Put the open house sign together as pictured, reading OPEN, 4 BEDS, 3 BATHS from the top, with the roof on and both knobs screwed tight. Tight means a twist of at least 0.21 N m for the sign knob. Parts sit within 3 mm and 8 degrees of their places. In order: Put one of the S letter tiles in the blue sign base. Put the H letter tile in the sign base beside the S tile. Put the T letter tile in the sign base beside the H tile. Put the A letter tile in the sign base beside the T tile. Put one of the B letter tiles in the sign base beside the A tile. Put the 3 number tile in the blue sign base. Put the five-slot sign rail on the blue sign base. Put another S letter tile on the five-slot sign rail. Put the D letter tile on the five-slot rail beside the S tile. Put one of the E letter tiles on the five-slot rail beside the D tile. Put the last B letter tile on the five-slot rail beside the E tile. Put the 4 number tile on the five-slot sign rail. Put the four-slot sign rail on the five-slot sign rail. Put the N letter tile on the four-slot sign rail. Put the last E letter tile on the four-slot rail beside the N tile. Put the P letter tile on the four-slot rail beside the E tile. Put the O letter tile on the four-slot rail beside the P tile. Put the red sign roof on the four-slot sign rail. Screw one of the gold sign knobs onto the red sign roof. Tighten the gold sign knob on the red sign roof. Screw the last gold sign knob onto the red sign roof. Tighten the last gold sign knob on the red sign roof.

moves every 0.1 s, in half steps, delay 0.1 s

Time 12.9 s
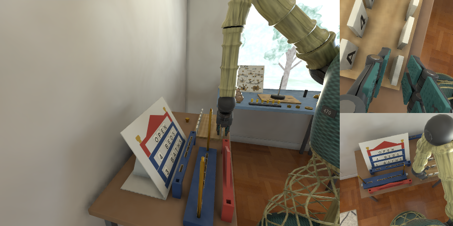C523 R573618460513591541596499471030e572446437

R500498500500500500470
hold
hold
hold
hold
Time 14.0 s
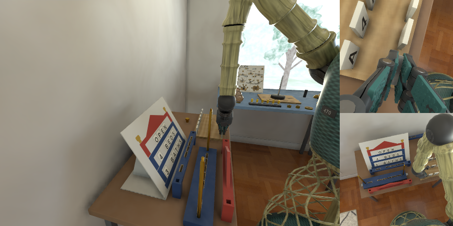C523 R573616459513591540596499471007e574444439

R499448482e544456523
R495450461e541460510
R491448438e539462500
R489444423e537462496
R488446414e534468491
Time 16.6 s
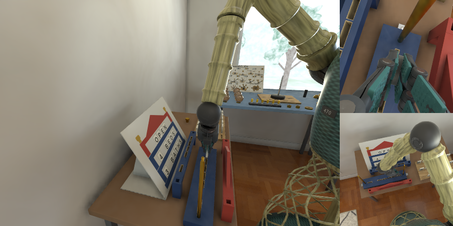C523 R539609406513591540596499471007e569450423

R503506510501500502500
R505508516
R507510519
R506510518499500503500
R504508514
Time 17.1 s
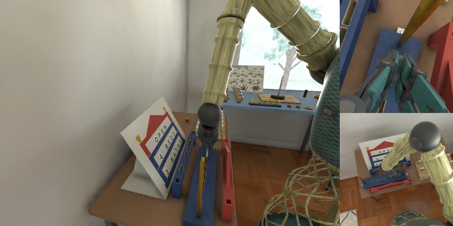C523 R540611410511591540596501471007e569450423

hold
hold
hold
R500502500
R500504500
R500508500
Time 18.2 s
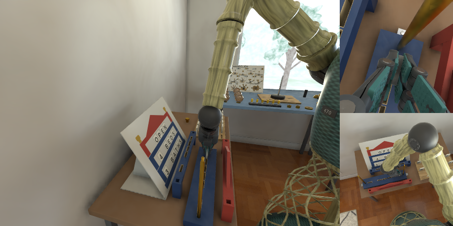C523 R541615411511591541596501471007e568452422

R500510500
R500510500
hold
R500502500
hold
hold
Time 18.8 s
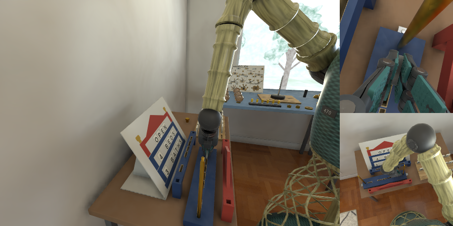C523 R541616411511591541596501471007e567454421

R500500500
hold
hold
hold
R500500500500500500523
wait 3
R500496500
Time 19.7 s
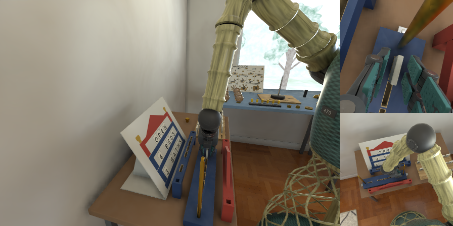C523 R541617411511591541596501471031e567454421

R500490500
R500476500
R500454500
R501436497
R504422491e540448528
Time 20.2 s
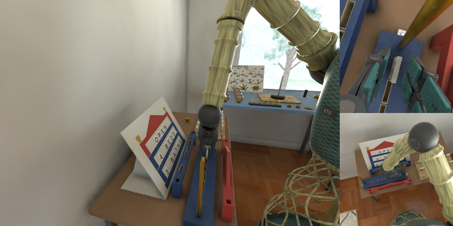C523 R540611411511591541596501471031e570450423

R512414481e547442528
R524412470497500499500
R540420469496500500500
R554434484494500501500
R563452509494500501500
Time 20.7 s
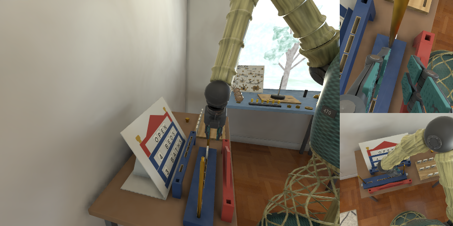C523 R545589406510592539596501472031e583434428

R567468542493502500500
R565482566493502500500e547466572
R557496585491500501500
R546504594491500501500
R536508595491500501500
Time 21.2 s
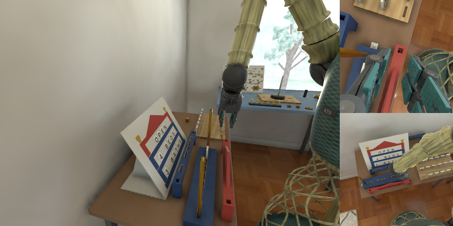C523 R562581418508594532596501471031e598422443

R529512597491500501500e531496584
R527514600492500502500e531500584
R525516601492500502500e535502582
R526514599494500501500e538506580
R526514599494500501500e543508584
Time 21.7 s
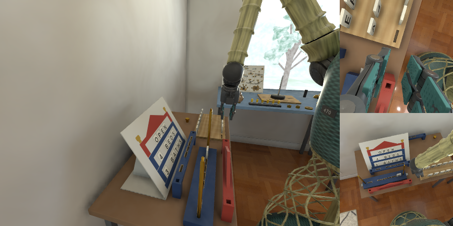C523 R571585445507597524596500471031e607421466

R527514600492500502500e547508584
R528516602492500502500e552512583
R527518600494500501500e553516582
R526522599495500503500e552522581
R525526597495500503500e550526580
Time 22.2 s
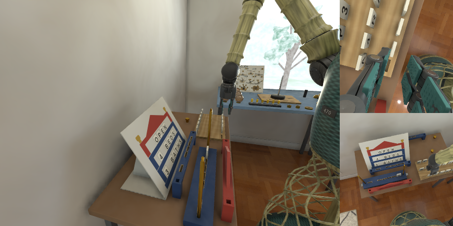C523 R578589472505599516596499471031e621425491

R524534595494500501500e545532576
R522542592494500501500e533538567
R516550579497500502500e515540556
R510554557498500501500
R505550532
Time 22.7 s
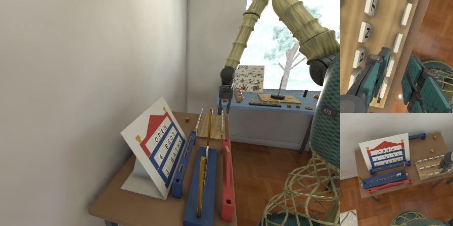C523 R585600496503600509596499472031e633435512

R501536513
R499520503
R500508500
hold
hold
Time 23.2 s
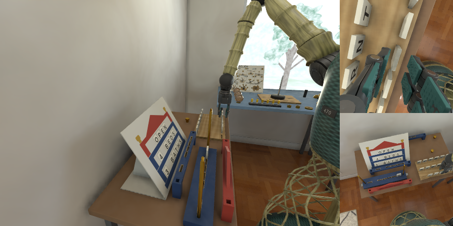C523 R585609501503600509596499472031e626440514

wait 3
R499498498
hold
hold
R502508499
R502520499
R500536500e469526507
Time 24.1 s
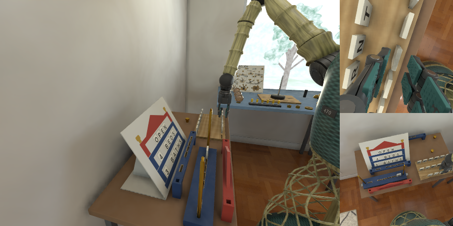C523 R585609501503600509596499472031e625440513

R498546501e461534509
R501540502e464528505
R500526500e476518503
R501510497e489508502
R502502499e498502501
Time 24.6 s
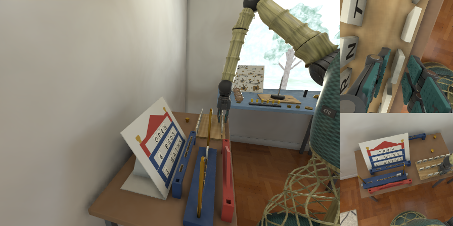C523 R585619501503600509596499471031e616447515

hold
R500500500500500500470
hold
hold
hold
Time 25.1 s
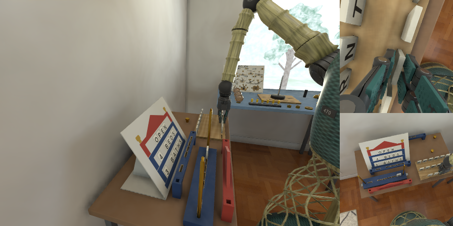C523 R585619501503600509596499472008e616448515

R500498500
R500490500
R499478498
R501462497
R501448497
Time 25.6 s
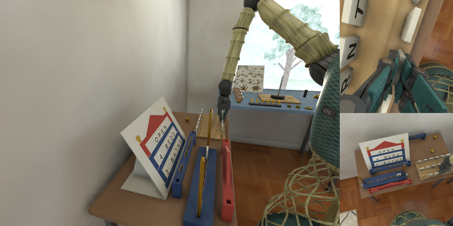C523 R585617501503600509596499472007e618446514

R500438493e562460498
R499430487
R493428465
R488430440
R480440419e514464464
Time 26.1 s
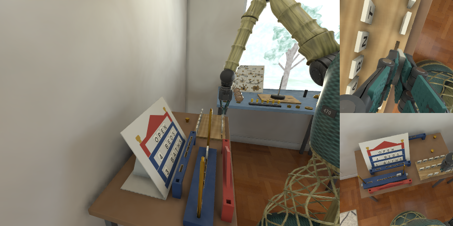C523 R584598496503600509596500472007e633432508

R477450407e495472464
R477464402e476476456
R474472401e467480452
R474478397e460484449
R474482397e456486445
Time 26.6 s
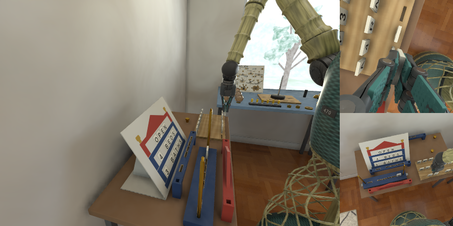C523 R579588473503599510596500472007e629426497

R474486394e454488441
R474488394e454492441
R475490396e455494440
R474492394e454496439
R473494393e452500435
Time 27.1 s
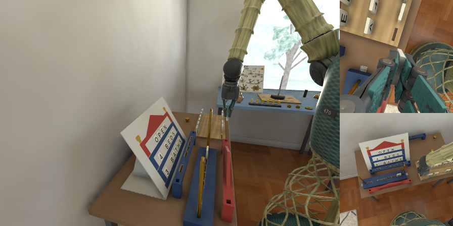C523 R572583445503599510596499472007e616422479

R470494395e453502437
R467498394e452508438
R461500400e454512441
R450502404e450520446
R436506412e445526454
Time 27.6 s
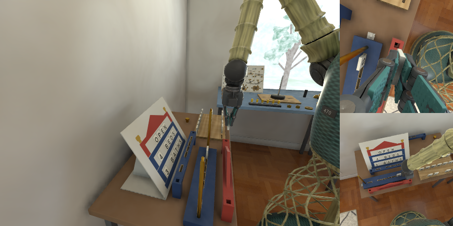C523 R563582415504600509596499472007e600423457

R423518429e438538462
R415532446e432548468
R418554467e429556470
R429572482e428562468
R451582492e436558466
